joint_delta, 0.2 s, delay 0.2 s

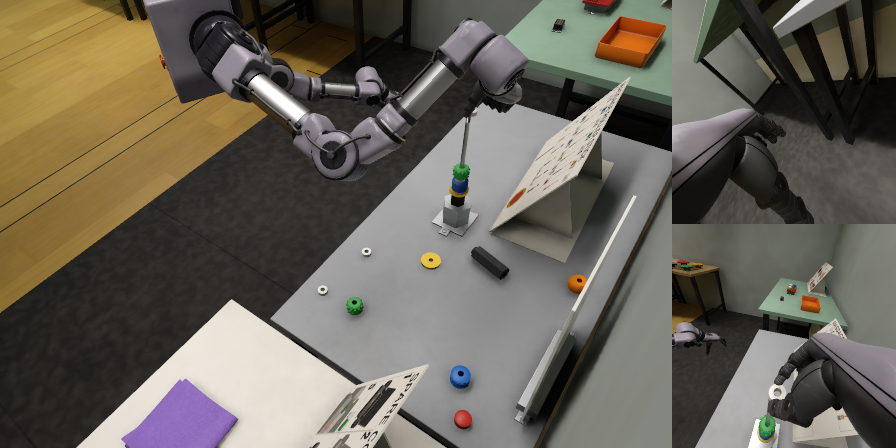R joints 41 60 88 92 -101 1, 494 -489 1071, -20 38 -90, 93 35 -6, 11, tips 16 25 125, 21 58 126, 5 43 67, -12 41 59, -27 39 54. L joints 26 -16 47 -26 -38 18, 612 112 610, 0 0 -100, -100 0 0, 96, tips 15 12 123, 26 -105 124, 5 -106 125, -16 -106 122, -40 -102 103. Torso joints 371. Base. Camera -69 -1239 1705, 19 66 -73, 93 -37 -8

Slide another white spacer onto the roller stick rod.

R477510517513520507489t501508499i499493497m500500500r500500500l500500500 L500500500499500500500 B500500500
